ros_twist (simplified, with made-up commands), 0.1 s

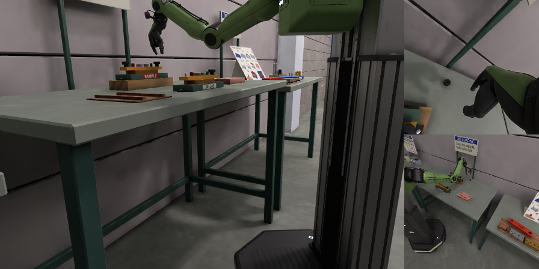R 557 -589 1017, -18 -12 -98, 58 -81 -1, 26, tips 14 18 124, 15 76 125, 6 44 74, -10 40 66. Base. Camera 371 813 944, -1 -97 -24, -100 2 -2

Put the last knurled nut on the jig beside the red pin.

twist: {linear: {x: 0.000, y: 0.000, z: 0.000}, angular: {x: 0.00, y: 0.00, z: 0.00}}
gripper: {position: 0.026}
thumb: {thumb_x: 0.000, thumb_y: 0.000, thumb_z: 0.000}
index: {index_x: 0.000, index_y: 0.000, index_z: 0.000}
middle: {middle_x: 0.000, middle_y: 0.000, middle_z: 0.000}
ring: {ring_x: 0.000, ring_y: 0.000, ring_z: 0.000}
cmd_vel: {linear: {x: 0.187, y: -0.001}, angular: {z: -0.09}}
